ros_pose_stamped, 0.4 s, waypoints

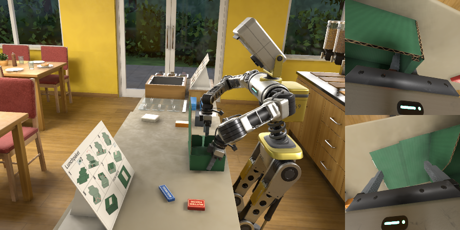R 302 -234 52, 0 12 -99, 4 99 12, 110. L 326 114 23, 33 -1 -94, 2 100 -1, 14. Base. Camera 540 1403 762, -2 -94 -34, -100 1 3
right_pose: {position: {x: 0.3017, y: -0.2338, z: 0.0522}, orientation: {x: -0.018, y: -0.998, z: -0.060, w: 0.000}}
right_gripper: {position: 0.1100}
left_pose: {position: {x: 0.3265, y: 0.1140, z: 0.0234}, orientation: {x: 0.007, y: 0.986, z: -0.004, w: 0.169}}
left_gripper: {position: 0.0139}
base: {forward: 0.0000, left: 0.0000, turn_left: 0.000}

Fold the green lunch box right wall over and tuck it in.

right_pose: {position: {x: 0.3188, y: -0.2852, z: 0.0451}, orientation: {x: -0.018, y: -0.999, z: -0.045, w: 0.000}}
left_pose: {position: {x: 0.3278, y: 0.1153, z: 0.0169}, orientation: {x: 0.006, y: 0.984, z: -0.002, w: 0.176}}
